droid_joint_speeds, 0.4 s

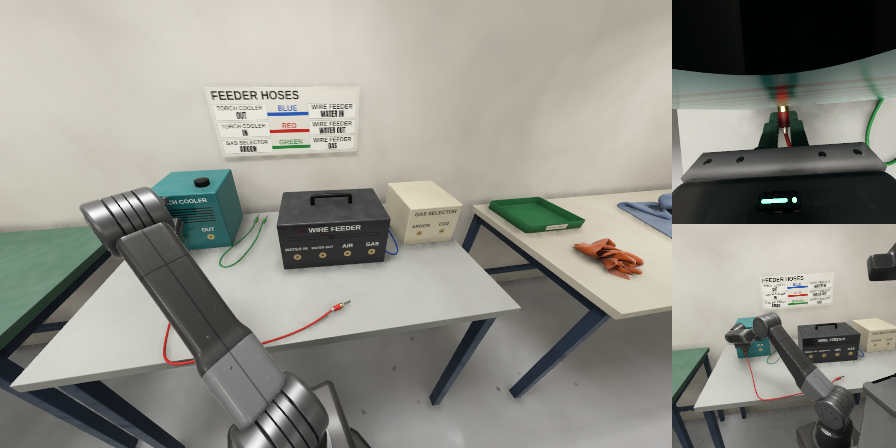R joints -29 58 45 -19 59 51, 778 261 68, 40 -10 -91, -24 -97 0, 15. Torso joints 398. Base. Camera -84 -33 600, 77 -32 -55, -39 -92 0

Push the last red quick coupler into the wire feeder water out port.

[0.00, 0.00, -0.01, 0.00, 0.00, 0.00, 0.69, 0.000, -0.001, 0.000, 0.002]
